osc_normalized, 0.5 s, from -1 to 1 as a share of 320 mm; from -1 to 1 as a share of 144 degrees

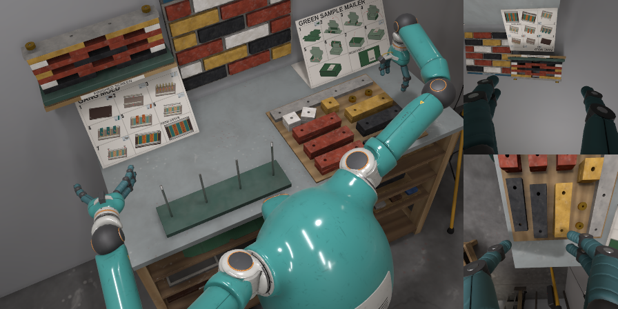R 257 -713 238, 1 0 -100, 96 -28 1, 88, tips 0 -56 146, 12 49 147, -12 49 147. L 433 348 460, 88 -41 -24, 42 91 0, 126, tips 0 75 145, 12 -74 147, -12 -74 147. Base. Camera -426 519 1421, 54 -37 -76, -65 -75 -10

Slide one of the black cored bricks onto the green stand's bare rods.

[0.003, 0.002, -0.162, 0.000, 0.000, 0.000, 0.02, 0.000, 0.033, 0.001, 0.000, -0.024, -0.001, 0.000, -0.024, -0.001, 0.000, 0.000, 0.000, 0.000, 0.000, 0.000, -1.00, 0.000, 0.000, 0.000, 0.000, 0.000, 0.000, 0.000, 0.000, 0.000, 0.000, 0.000, 0.000]
